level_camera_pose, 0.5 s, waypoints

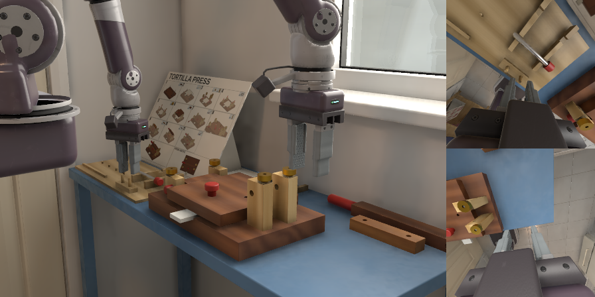R 136 218 776, 0 100 0, 59 1 -81, 42. L -236 341 1195, 0 100 0, 92 0 -40, 24. Base. Camera 409, 0 24 97, 100 1 0
R534555444500600500559501419042 L441585549500600500592500460024 B500500500

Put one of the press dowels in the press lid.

L441593549499600500592501460024
